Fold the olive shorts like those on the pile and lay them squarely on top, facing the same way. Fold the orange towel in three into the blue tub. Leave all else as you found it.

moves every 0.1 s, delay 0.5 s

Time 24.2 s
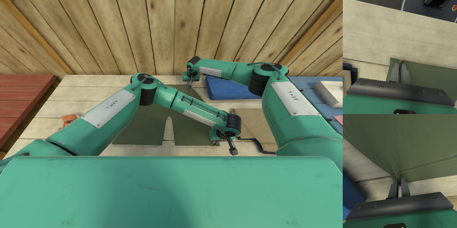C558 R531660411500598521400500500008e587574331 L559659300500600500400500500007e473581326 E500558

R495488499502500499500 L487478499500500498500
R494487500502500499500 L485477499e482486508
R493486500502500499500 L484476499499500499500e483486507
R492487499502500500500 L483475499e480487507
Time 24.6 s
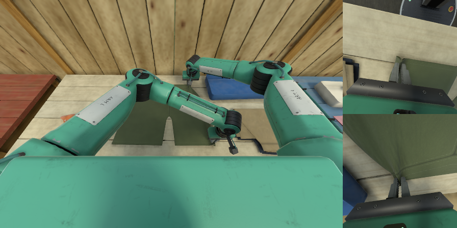C558 R531657411501597523400501500008e588572331 L556652300501600500400501500007e469577328 E500558

R492487499502500499500 L481475499500500499500e480487506
R492486499503500499500 L480476499500500498500e477487506
R490486499503499499500 L479477499
R491488499502500499500 L478477499500500499500
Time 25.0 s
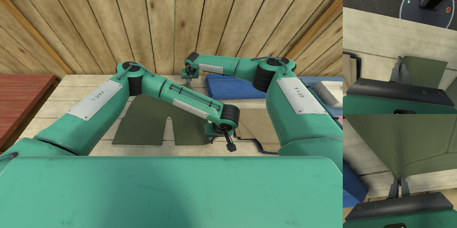C558 R529652411503597526400503501008e588569331 L550642300503600500400503500007e462572331 E500558

R490487499502500499500 L478477499500500499500
R489487499503500499500 L478479499500500499500
R488488499503500499500 L478479499500500499500
R489489499502500499500 L477481499500500499500
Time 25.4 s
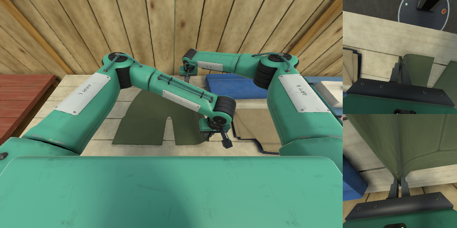C558 R525646411504596529400504501008e588565332 L542631300506600500400506501007e453566334 E500558

R489489499502500499500 L478482499500500498500
R488490499502499499500 L479484499
R488490499502499499500 L479485499500500499500
R489491499502500499500 L480487499500500499500
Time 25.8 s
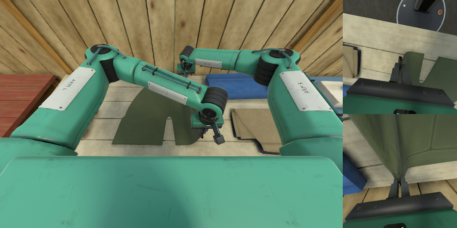C558 R521641411505594533400505501007e586562332 L533622300508600500400508501007e443560335 E500558

R489492499502500499500 L481487499500500499500
R489493499502500499500 L482489499500500499500
R491494499502500500500 L483491499500500499500
R491494499502500500500 L485492498
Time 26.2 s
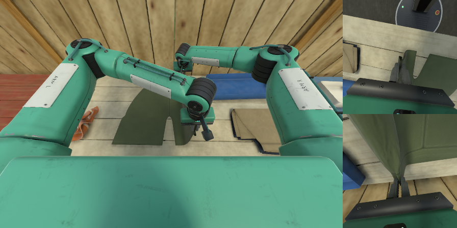C558 R516636411506593535400507500007e583560333 L523614300510599500401510501007e432556336 E500558

R491494499502500499500 L487493498
R493496499 L488494499500500499500e484496496
R494497500501500500500 L489495499
R496497499501500500500
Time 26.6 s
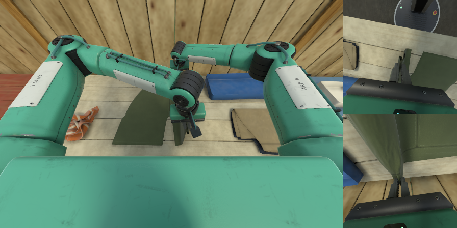C558 R512633411508592538400508500007e580558334 L515608300512599500401512501007e423554335 E500558

R499498499 L499499499
hold
hold
hold
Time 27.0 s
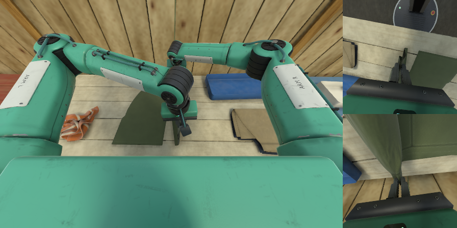C558 R508631411508591540400509500008e577557334 L509606300513599500401513501007e415552333 E500558

hold
L500499498
hold
hold
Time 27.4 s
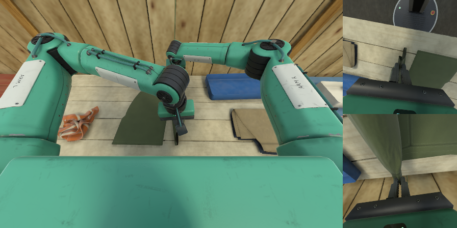C558 R507631411508591541400509501008e576557334 L507605300514599500401514501007e413552333 E500558

hold
B500502500
B500511500
B500526500
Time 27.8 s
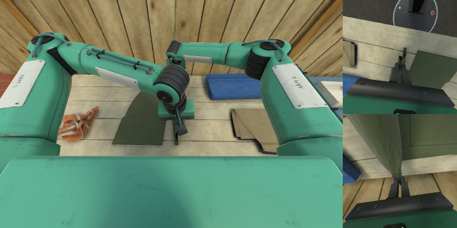C558 R507631411508591541400509501008e576557334 L507605300514599500401514501007e413552333 E500558

B500540500
B500546500
B500544500
B500533500
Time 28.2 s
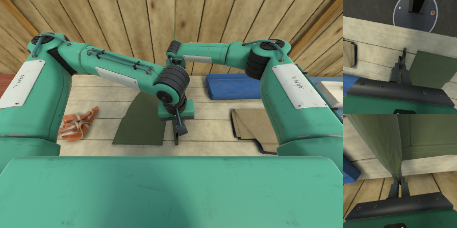C558 R507631411508591541400509501008e576557334 L507605300513599500401513501007e413552333 E500558

B500517500
hold
hold
hold
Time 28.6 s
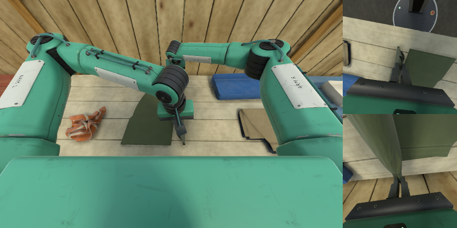C558 R506631411508591541400509500008e575557335 L506605300514599500401514501007e413552333 E500558

hold
hold
hold
hold
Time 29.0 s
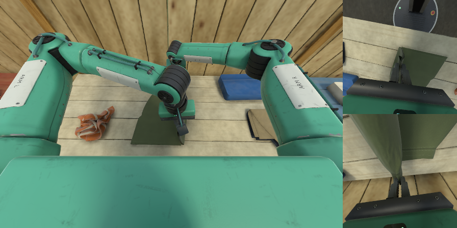C558 R508631411509591541400509501008e578557334 L508605300514599500401514501007e416552333 E500558

hold
hold
hold
hold
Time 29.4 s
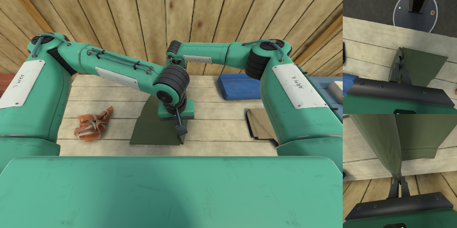C558 R507631411508591541400509501008e576557334 L507605300514599500401514501007e414552333 E500558

hold
hold
hold
hold
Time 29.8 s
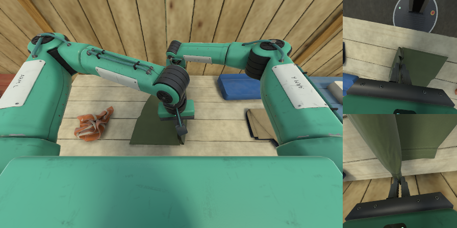C558 R507631411508591541400509501008e576557334 L507605300513599500401513501007e413552333 E500558

hold
hold
hold
hold
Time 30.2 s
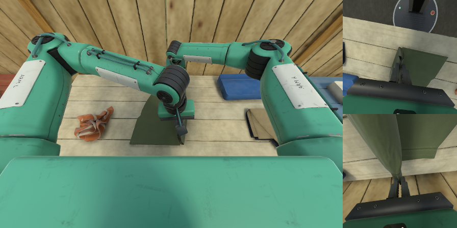C558 R507631411508591541400509501008e576557334 L507605300514599500401514501007e413552333 E500558

hold
hold
hold
R497499499501500499500 L494500499498500499500
